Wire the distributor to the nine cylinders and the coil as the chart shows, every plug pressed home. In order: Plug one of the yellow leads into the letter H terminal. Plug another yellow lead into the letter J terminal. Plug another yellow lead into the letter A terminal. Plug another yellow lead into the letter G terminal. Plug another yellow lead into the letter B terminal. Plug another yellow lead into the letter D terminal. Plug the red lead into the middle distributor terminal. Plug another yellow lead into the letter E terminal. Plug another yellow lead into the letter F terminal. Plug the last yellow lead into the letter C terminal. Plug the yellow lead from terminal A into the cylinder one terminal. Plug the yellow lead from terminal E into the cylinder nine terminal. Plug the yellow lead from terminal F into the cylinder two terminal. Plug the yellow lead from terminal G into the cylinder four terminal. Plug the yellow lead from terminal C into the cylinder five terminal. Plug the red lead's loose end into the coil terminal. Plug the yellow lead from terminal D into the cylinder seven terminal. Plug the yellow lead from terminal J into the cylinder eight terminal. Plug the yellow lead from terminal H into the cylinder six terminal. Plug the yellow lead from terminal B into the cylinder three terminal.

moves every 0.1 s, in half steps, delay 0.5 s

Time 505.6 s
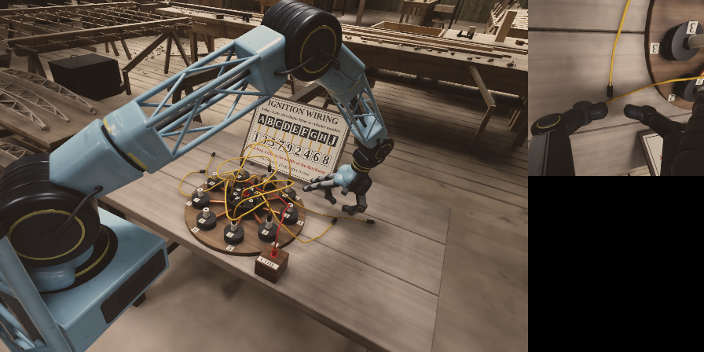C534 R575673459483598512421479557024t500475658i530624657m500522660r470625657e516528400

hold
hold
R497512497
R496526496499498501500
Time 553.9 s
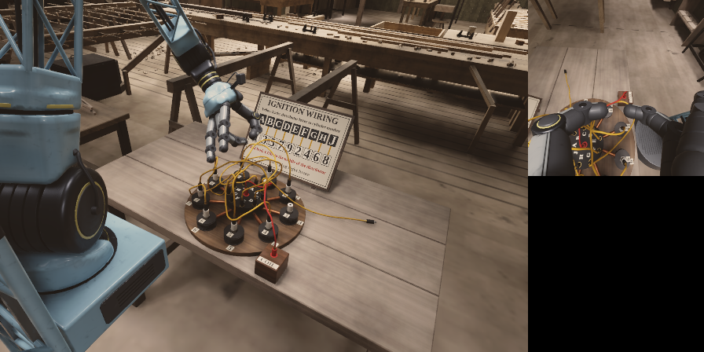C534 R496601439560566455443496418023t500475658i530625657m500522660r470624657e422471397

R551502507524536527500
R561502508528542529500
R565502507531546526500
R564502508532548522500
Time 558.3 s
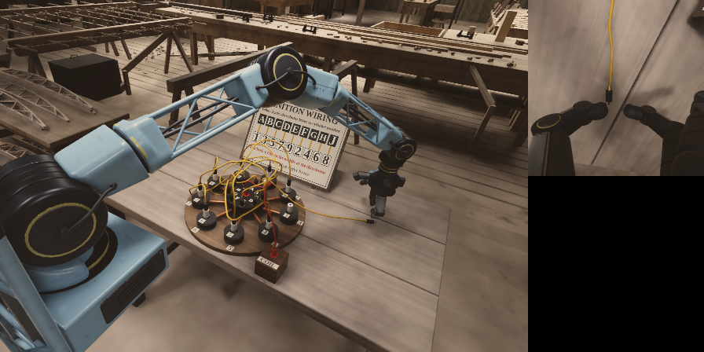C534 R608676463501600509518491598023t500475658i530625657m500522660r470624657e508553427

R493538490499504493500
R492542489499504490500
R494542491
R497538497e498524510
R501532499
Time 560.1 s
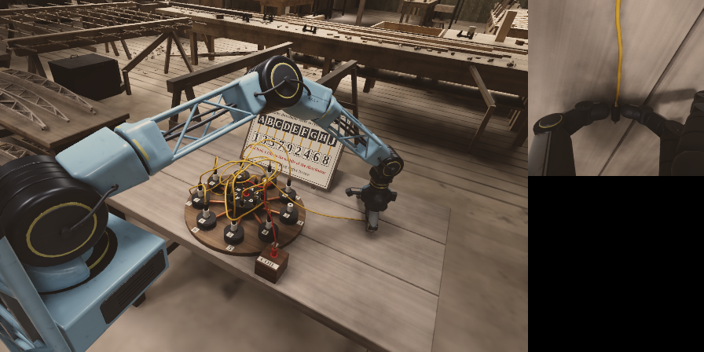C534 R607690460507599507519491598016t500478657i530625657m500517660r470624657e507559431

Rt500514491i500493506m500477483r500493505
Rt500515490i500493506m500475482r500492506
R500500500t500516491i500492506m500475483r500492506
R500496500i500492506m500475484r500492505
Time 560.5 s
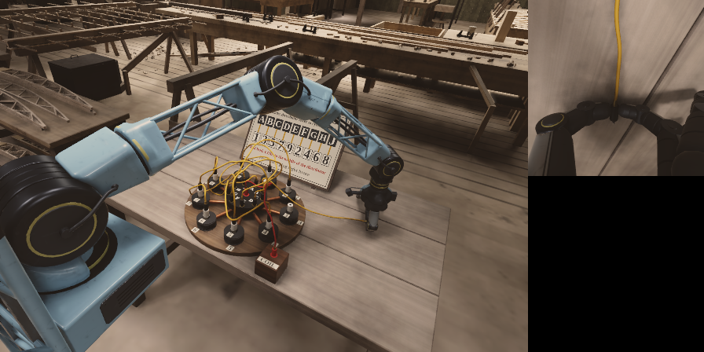C534 R607690460507599507519491598010t500480658i530625657m500513661r470624657e507559431

R500490500i500492506r500492505
R497478500i500492505r500492505
R496464501i500492505r500494504
R493450501i500493504r500494504
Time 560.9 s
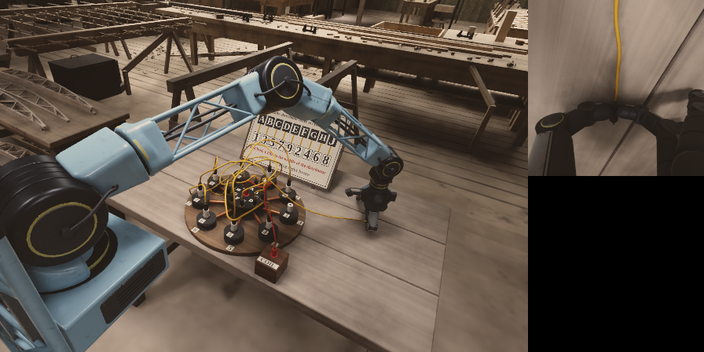C534 R607691460507599508519491598006t500482656i530618663m500511659r470617663e507559431

R492440500i500493504r500494504
R487428501501500504500i500494503r500494504
R480420500501500510500i500495503r500493504e487452493
R473416495501500518500i500496502r500493504e496456484
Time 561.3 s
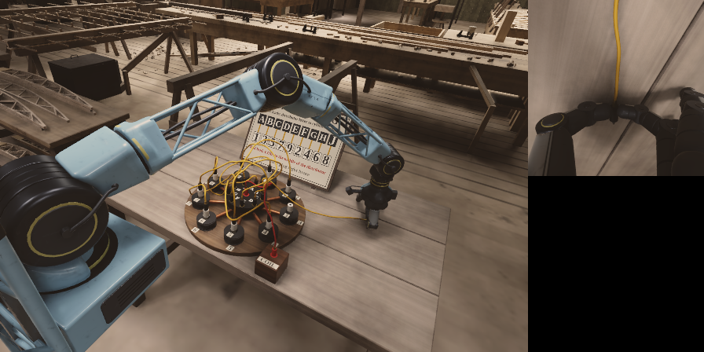C534 R607688461507599508519491598006t500482657i530608670m500511659r470608669e507558430

R463414494504500530500e508464473
R459416489505504537500e522472462
R456422489508514543500e532484458
R459428489509522544500i500498500r500499500
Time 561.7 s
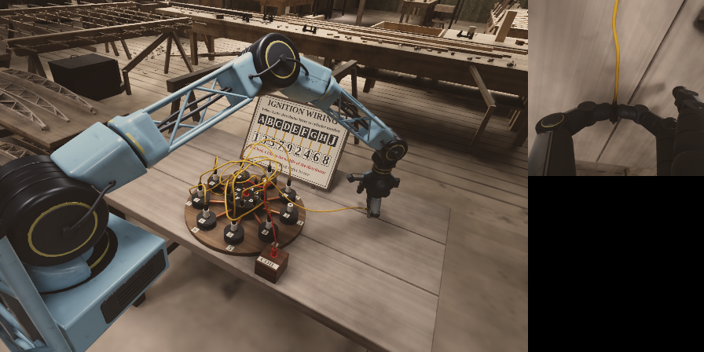C534 R604674461506599509520490598006t500482657i530600674m500511659r470601673e504548430

R461434491511526545500
R463440491513530545500
R463444491518532544500
R461450491522532543500
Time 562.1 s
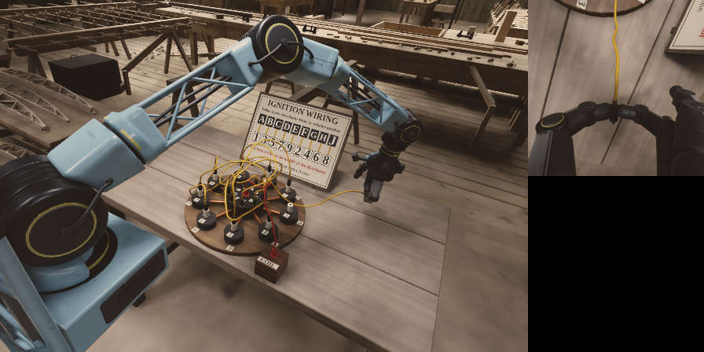C534 R596656460486598512524492597006t500482657i530597676m500511659r470595676e504539425

R459456492523530541500
R453462492525528540500e516478456
R448468492526526539500
R441470493530524537500
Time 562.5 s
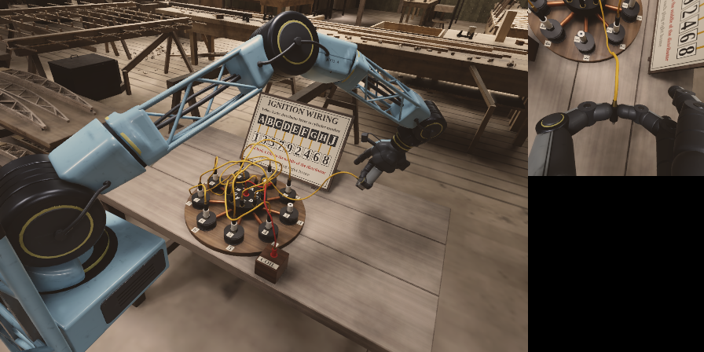C534 R587642458461588526545494589006t500482657i530595676m500511659r470594676e510535416

R435472493530520537500
R431476492532514536500
R427478493535506536500
R427486493533502535500e522512474
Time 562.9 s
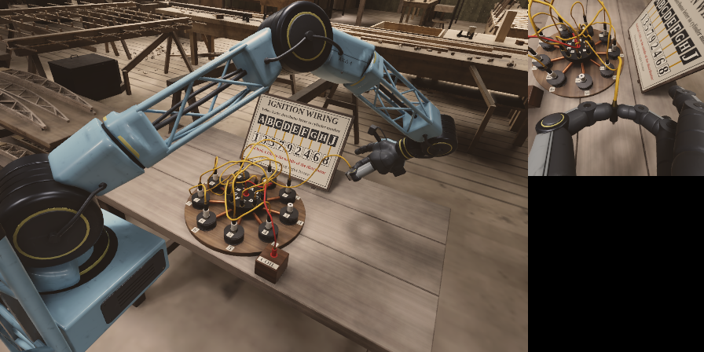C534 R577633457447569549565495576005t500482657i530595676m500511659r470594676e514529406

R428498494531500532500e523524483
R428520497528498529500e533534471
R428544497526498527500e545550463
R436562495521498522500
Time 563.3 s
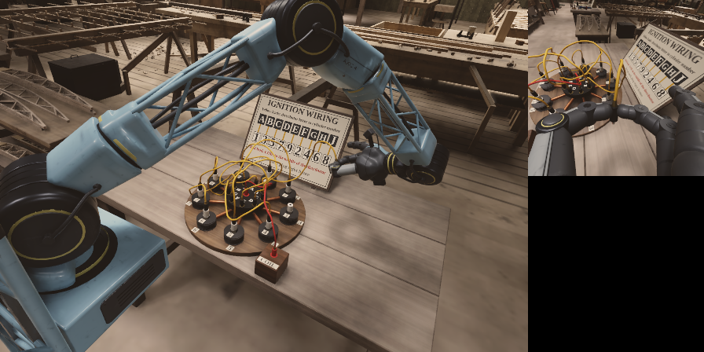C534 R563626457441541569575497566005t500482657i530595676m500511659r470594676e515523397

R446574499512498513500
R459578504507500507500
R473578501
R484574501
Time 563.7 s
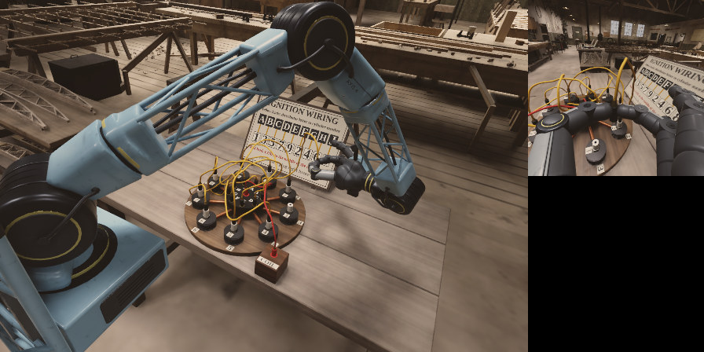C534 R547627456435512575575499566005t500482657i530595676m500511659r470594676e520526391

R489566503e512552516
R490558504
R494548503
R499534501
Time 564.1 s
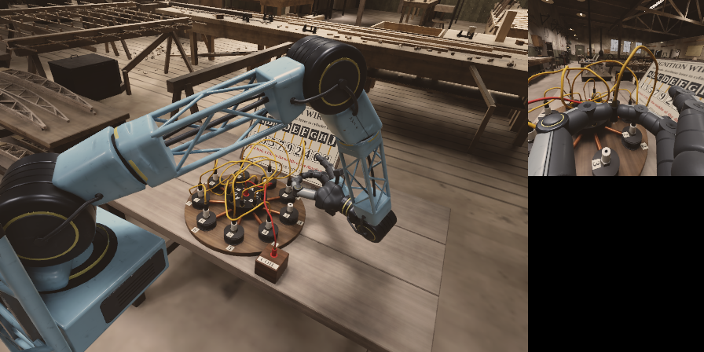C534 R537642456434500575575500566005t500482657i530595676m500511659r470594676e527539389

R500518500
R497508500
R497504500
R500502500
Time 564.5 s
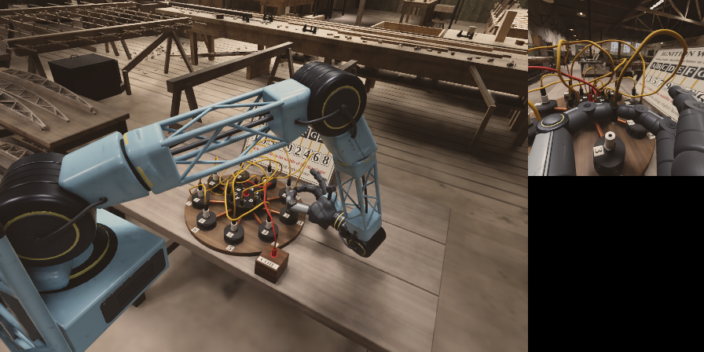C534 R534654457434499575575500566005t500482657i530595676m500511659r470594676e530550391

hold
hold
hold
R494504500
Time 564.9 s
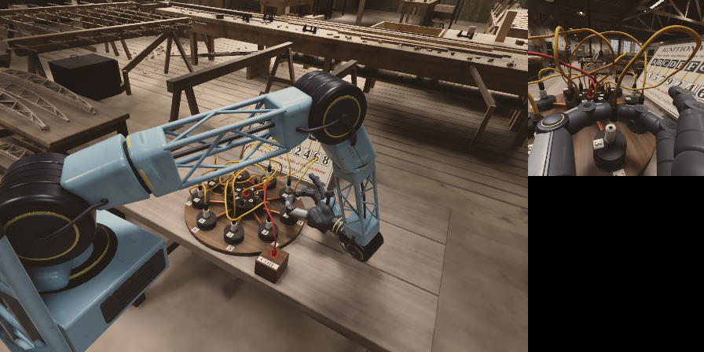C534 R534659457434500575575500566005t500482657i530595676m500511659r470594676e532555391

R490508501
R491510503
R496510501
R497508500
R499508499
R500508500
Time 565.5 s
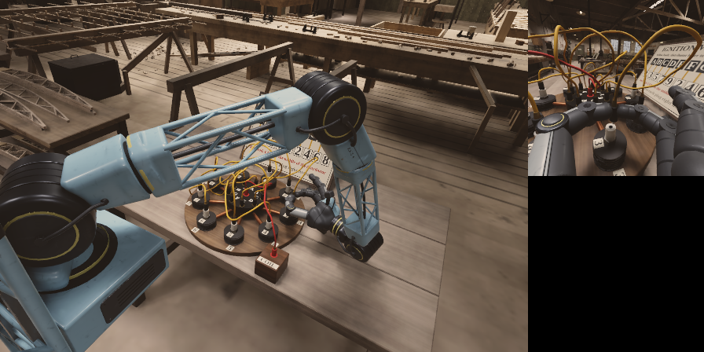C534 R534660457434500575575500566005t500482657i530595676m500511659r470594676e532555392

R500512500
R500514500
R500516500
R500514500
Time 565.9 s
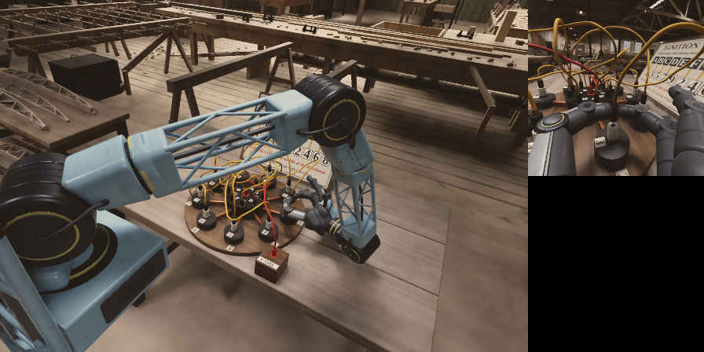C534 R533662457434500575575500566005t500482657i530595676m500511659r470594676e532556392

R500512500
R500510500
hold
hold
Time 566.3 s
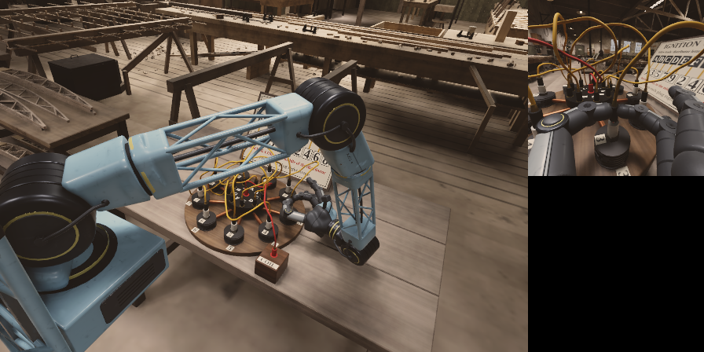C534 R533664457434500575575500566005t500482657i530595676m500511659r470594676e532558392

R500502500
R500500500
R500500500
hold
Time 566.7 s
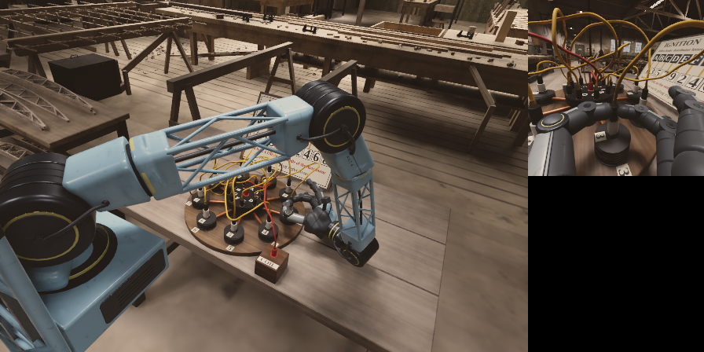C534 R533665457434500575575500566005t500482657i530595676m500511659r470594676e533560392

hold
Rt500508496m500487493
Rt500501500m500499500
Rt500499500m500499500
Rm500500499
Rt500499499m500500499
Rt500499499
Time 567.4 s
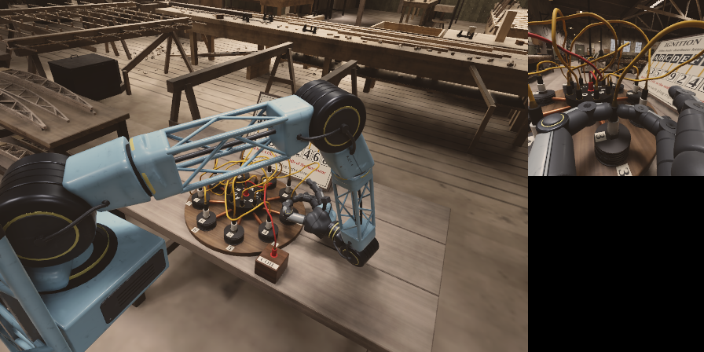C534 R533665457434500575575500566005t500482657i530595676m500511659r470594676e533559392

Rt500495500i500502499m500505500r500502499
Rt500492501i500514493m500511500r500515492
Rt500492501i500520489m500511500r500517491
Rt500497501m500506500r500517490
Rt500501500i500515489r500516489
Rt500503500i500511491m500499500r500514490
R503498497i500509493r500510492
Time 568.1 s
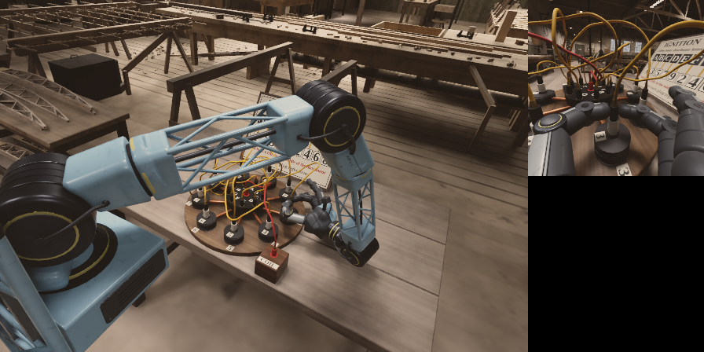C534 R533665457434500575575500566013t500478657i530596675m500515660r470595676e533559392

R509496489
R520494478i500502498r500502498e503500492
R529490467r500504496e504498487
R538486458e513498462
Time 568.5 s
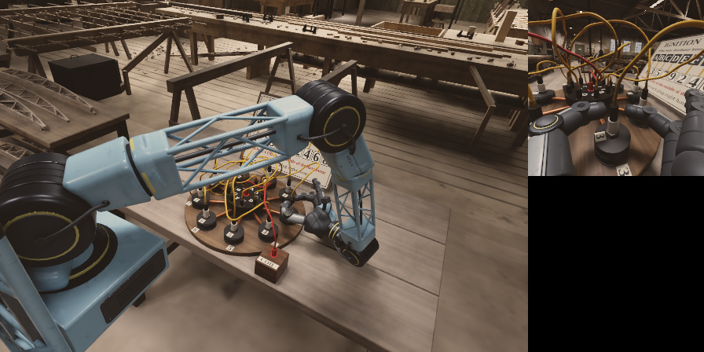C534 R533665457434500575575500566026t500474657i530617663m500523660r470617663e533559392

R546480447e522496434
R552472439r500505496e521492432
R551462440e517482428
R542448451r500503497e510470435
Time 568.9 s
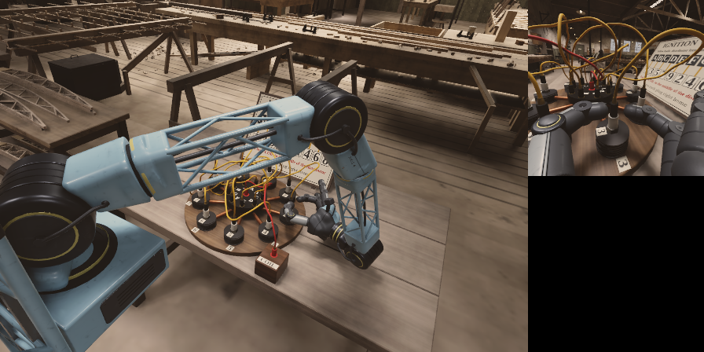C534 R535665455434500575575500566023t500476657i530624657m500522660r470621660e533559391

R536432460e499454448
R530418465e497446442
R530410465e493442443
R532408461e488442453
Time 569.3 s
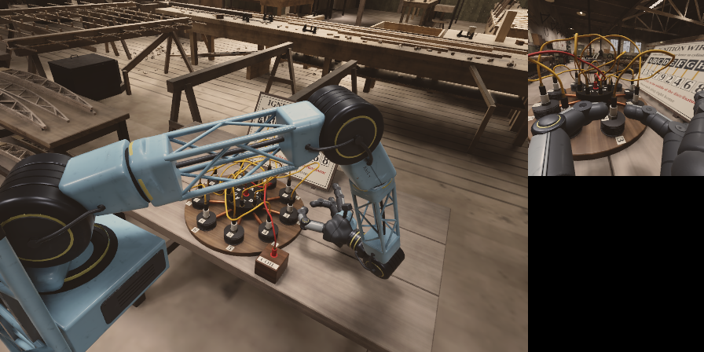C534 R546659442434500575575500566023t500476658i530624657m500522660r470623658e536558380

R529414467e488448445
R525428474e491462450
R522442476
R513462485
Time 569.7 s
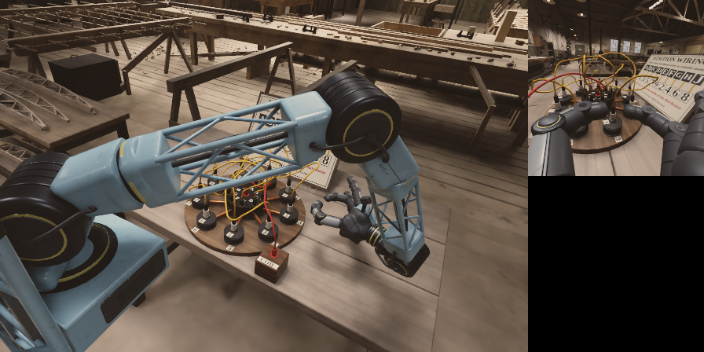C534 R553644434434500576576500566023t500476658i530624657m500522660r470625657e537549367

R506478494e499492482
R503492497e502500482
R503498497e500502489
R500500500
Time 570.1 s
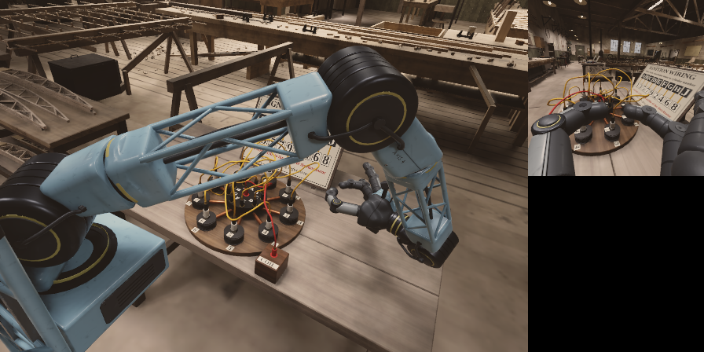C534 R559627427434500576576500566023t500476658i530624657m500522660r470625656e535537356

hold
hold
hold
hold
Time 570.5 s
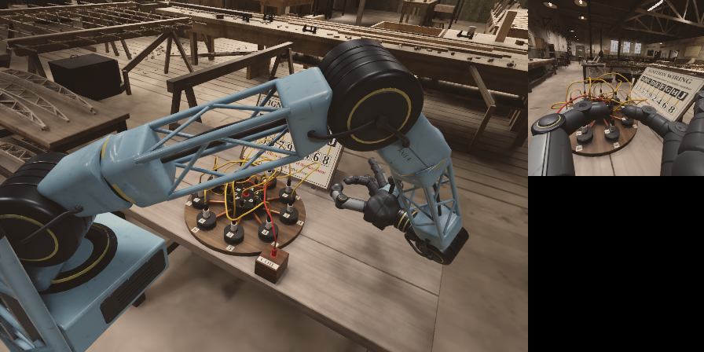C534 R561623425434500575575500566023t500476658i530624657m500522660r470625656e534534352

hold
hold
hold
hold
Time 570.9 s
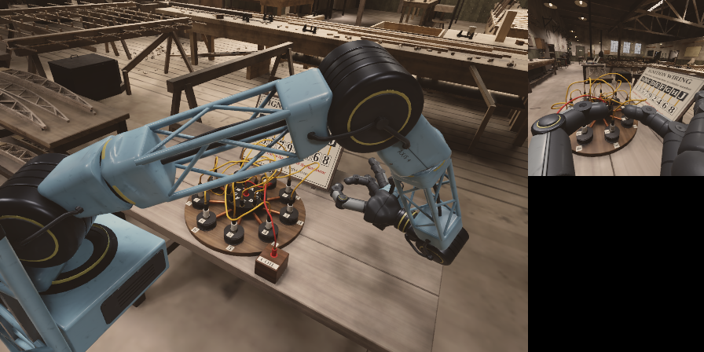C534 R561623425434500575575500566023t500476658i530624657m500522660r470625656e534535352

hold
hold
hold
hold
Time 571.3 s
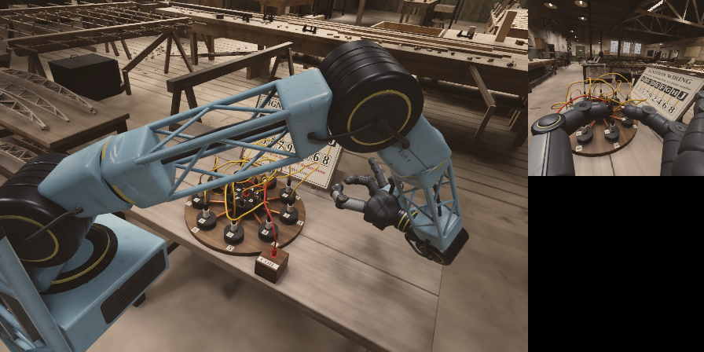C534 R561623425434500575575500566023t500476658i530624657m500522660r470625656e534535352

hold
hold
hold
hold
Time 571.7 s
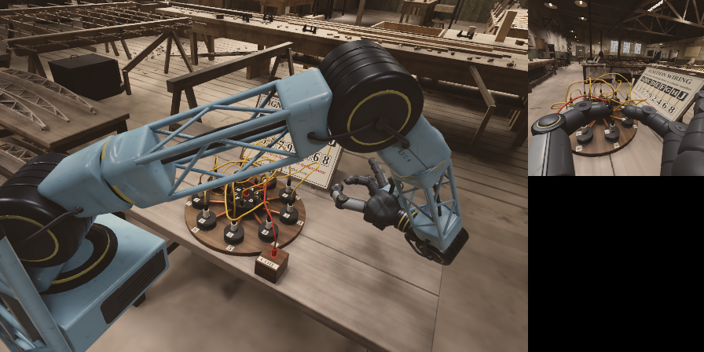C534 R561623425434500575575500566023t500476658i530624657m500522660r470625656e534535352

done
